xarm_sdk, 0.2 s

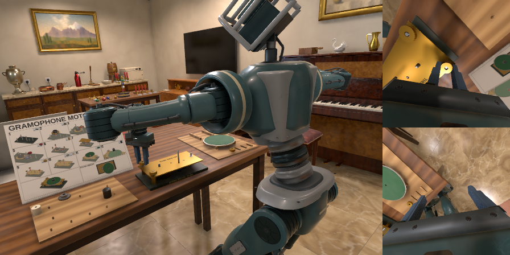R 267 -371 975, 0 0 -100, -58 -82 0, 101. L 415 302 872, 0 0 -100, 90 44 0, 26. Base. Camera -441 705 1272, 76 -59 -28, -63 -78 -6
right.set_servo_cartesian([267.5, -370.7, 974.9, 180.0, 0.3, -35.1])
right.set_gripper_position(782)
left.set_servo_cartesian([414.6, 302.4, 872.0, 179.8, 0.0, 115.8])
left.set_gripper_position(198)
base.move(0.0, 0.0, 0.0)

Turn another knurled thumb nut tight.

right.set_servo_cartesian([267.5, -370.6, 974.9, 180.0, 0.3, -35.1])
left.set_servo_cartesian([414.6, 302.4, 872.0, 179.8, 0.0, 95.3])
left.set_gripper_position(174)
base.move(0.0, -0.1, 0.0)
